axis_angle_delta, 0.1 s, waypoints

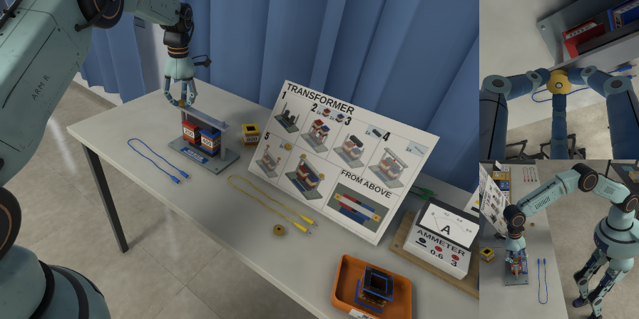R 632 62 963, 0 0 -100, -95 -30 0, 23, tips 0 -20 146, 17 10 146, -17 10 146. Base. Camera -102 -390 1423, 73 24 -63, 36 -93 5

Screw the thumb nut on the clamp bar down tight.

position: 0.0 0.0 0.1; rotation: 0.00 0.00 1.00 3.1; gripper: 0.8; thumb: 0.0 0.3 -0.2; index: -0.5 -0.2 -0.2; middle: 0.6 -0.3 -0.2
base: -0.1 0.0 0.0
